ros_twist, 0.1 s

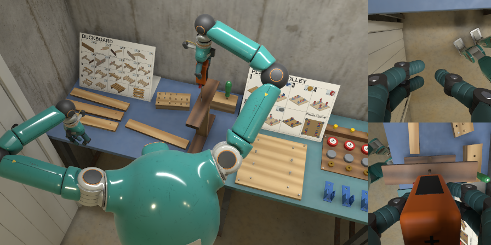R 394 -242 459, 1 1 -100, 83 -56 0, 35, tips 0 -25 144, 12 27 146, -12 27 146. L 344 300 211, 2 0 -100, -57 -82 -1, 12, tips 0 15 145, 12 -14 147, -12 -14 147. Base. Camera -558 45 1483, 57 -13 -81, -23 -97 -1

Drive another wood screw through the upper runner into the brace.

right_twist: {linear: {x: -0.001, y: 0.000, z: -0.026}, angular: {x: 0.00, y: 0.00, z: 0.00}}
right_gripper: {position: 0.020}
right_thumb: {thumb_x: 0.000, thumb_y: 0.000, thumb_z: 0.000}
right_index: {index_x: 0.000, index_y: 0.000, index_z: 0.000}
right_middle: {middle_x: 0.000, middle_y: 0.000, middle_z: 0.000}
left_twist: {linear: {x: 0.000, y: 0.000, z: 0.000}, angular: {x: 0.00, y: 0.00, z: 0.00}}
left_gripper: {position: 0.013}
left_thumb: {thumb_x: 0.000, thumb_y: 0.000, thumb_z: 0.000}
left_index: {index_x: 0.000, index_y: 0.000, index_z: 0.000}
left_middle: {middle_x: 0.000, middle_y: 0.000, middle_z: 0.000}
cmd_vel: {linear: {x: 0.000, y: 0.000}, angular: {z: 0.00}}
